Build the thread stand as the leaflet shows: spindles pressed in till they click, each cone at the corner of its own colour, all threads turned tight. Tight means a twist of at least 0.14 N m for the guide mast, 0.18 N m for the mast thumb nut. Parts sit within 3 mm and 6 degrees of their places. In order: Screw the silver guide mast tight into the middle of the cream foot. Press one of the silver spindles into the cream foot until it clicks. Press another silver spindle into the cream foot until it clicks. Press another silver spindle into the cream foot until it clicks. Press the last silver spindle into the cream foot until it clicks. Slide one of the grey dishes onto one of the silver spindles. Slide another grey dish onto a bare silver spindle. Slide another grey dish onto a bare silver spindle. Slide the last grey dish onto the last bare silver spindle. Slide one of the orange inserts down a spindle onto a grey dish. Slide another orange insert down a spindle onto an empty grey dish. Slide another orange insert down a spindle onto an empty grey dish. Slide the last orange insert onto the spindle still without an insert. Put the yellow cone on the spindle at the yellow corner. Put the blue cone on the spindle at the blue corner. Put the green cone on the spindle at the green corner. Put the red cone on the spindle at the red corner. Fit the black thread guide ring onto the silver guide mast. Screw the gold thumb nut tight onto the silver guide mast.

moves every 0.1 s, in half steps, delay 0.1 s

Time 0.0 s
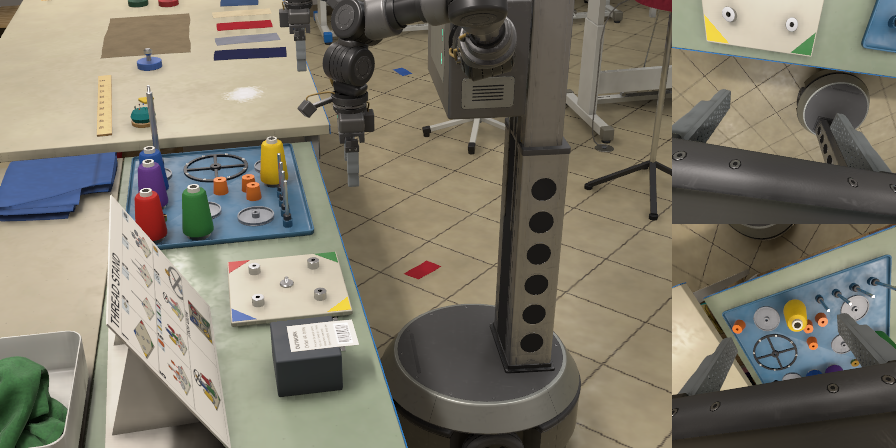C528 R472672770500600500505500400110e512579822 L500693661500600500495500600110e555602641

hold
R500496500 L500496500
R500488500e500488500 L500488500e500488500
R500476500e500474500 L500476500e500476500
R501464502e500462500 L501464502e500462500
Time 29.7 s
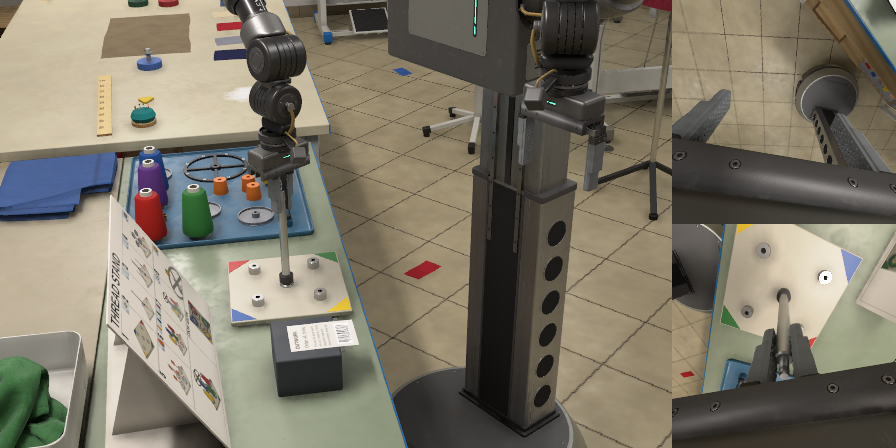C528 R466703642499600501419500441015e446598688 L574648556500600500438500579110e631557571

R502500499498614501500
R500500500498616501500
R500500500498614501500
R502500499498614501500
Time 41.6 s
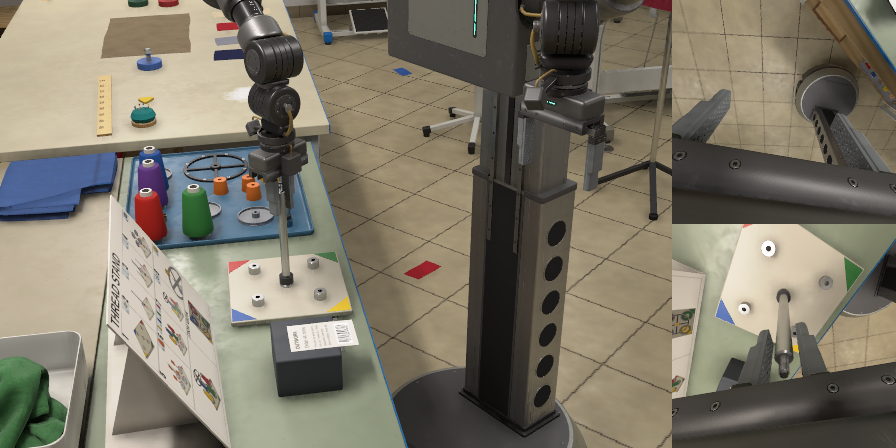C528 R466703642500600500566500575026e444603690 L574648556500600500438500579110e631557571

R500500500500386500500e509474492
R500498500500386500500
R500498500500386500500e516470486
R501500502500388500500
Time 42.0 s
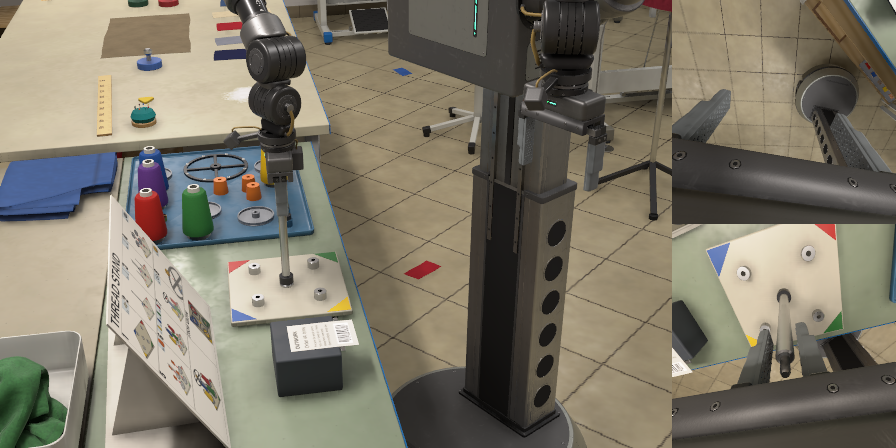C528 R466703642500600501480499598026e446597687 L574648556500600500438500579110e631557571

R500500500500386500500e507486495
R500500500500386500500
R498500501500384500500e497500503
R499500503500386500500
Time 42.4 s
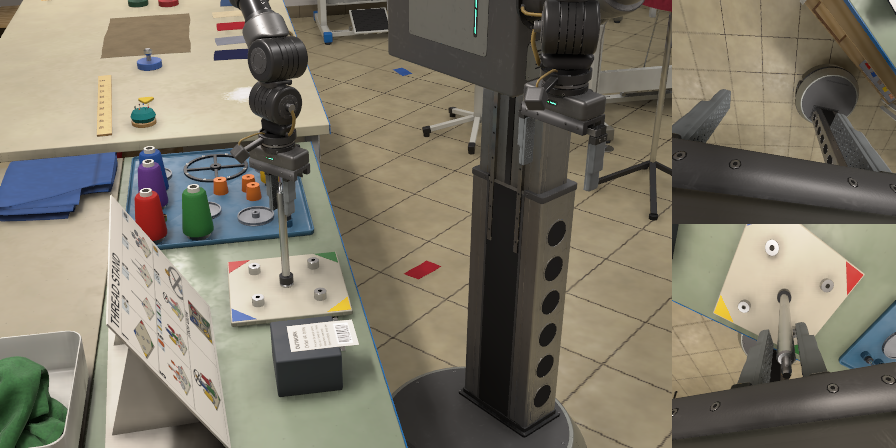C528 R466703642499600501415499553026e448594685 L575648556500600500438500579110e631557571

R500500500500388500500e497500503
R500498500500386500500e498504501
R500500500500386500500e495504504
R498500501500386500500e500500500
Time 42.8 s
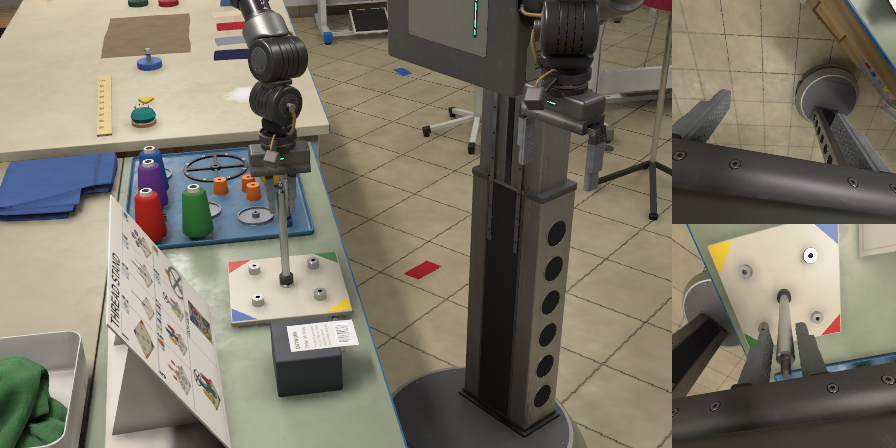C528 R466703642499600500403499475026e448594686 L574648556500600500438500579110e631557571

R500500500500386500500e497500503
R500498500500398500500
R501500502500434500500
hold
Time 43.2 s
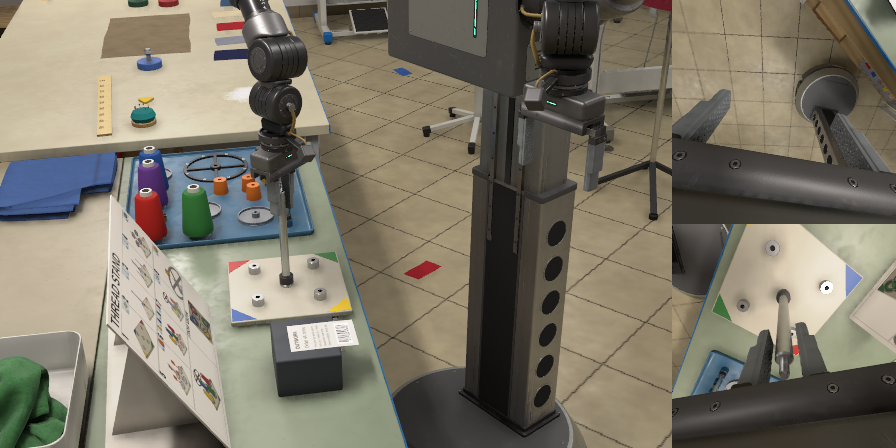C528 R466703642499600500441499419026e448594686 L574648556500600500438500579110e631557571

R500500500
R500500500500502500474
hold
R500500500
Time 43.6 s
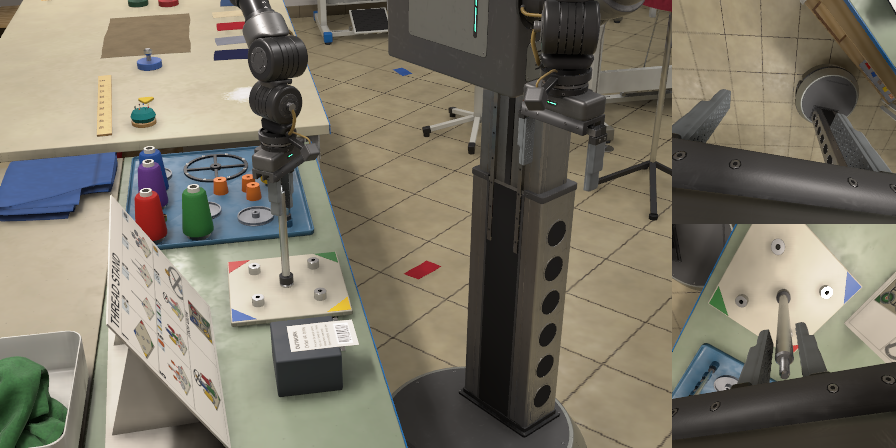C528 R466703642499600500450499413026e449593686 L574648556500600500438500579110e631557571

hold
hold
hold
R500500500500510500500
R500500500500548500500
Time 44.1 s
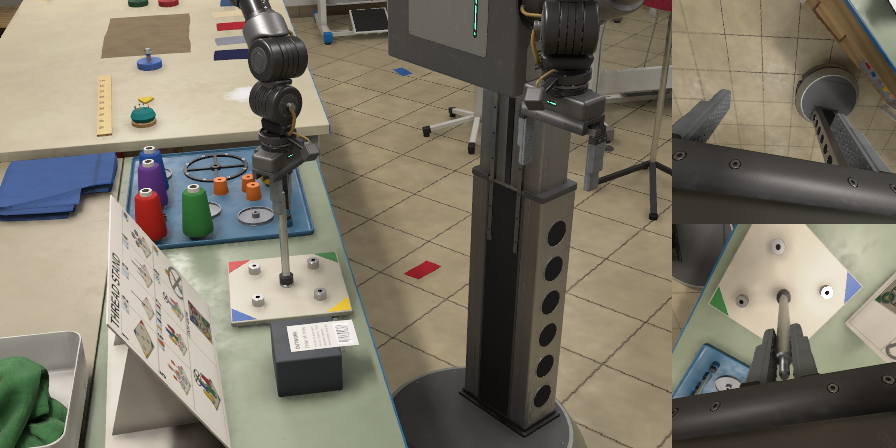C528 R466703642499600500450500413015e449593686 L574648556500600500438500579110e631557571

R500500500500586500500
R498500501500606500500
R500500500500610500500
R501500502500610500500
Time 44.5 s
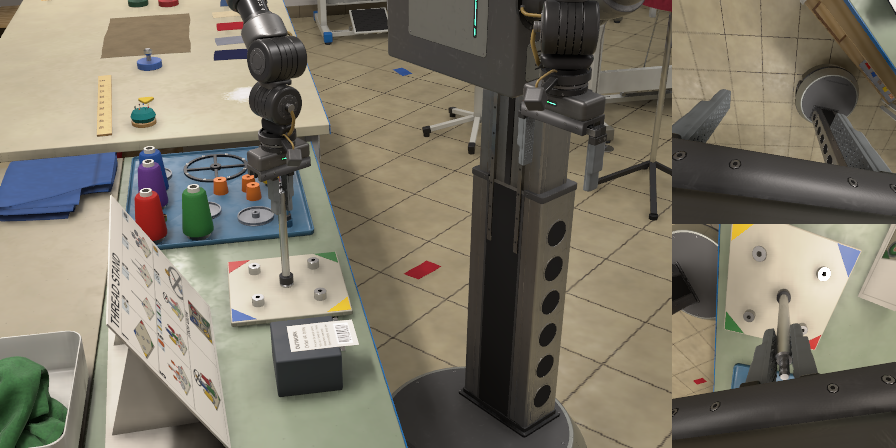C528 R466703642499600500414500448015e447597687 L574648556500600500438500579110e631557571

R501500502498610501500e488522512
R501500502500610500500
R501500502500610500500
R501500502500610500500
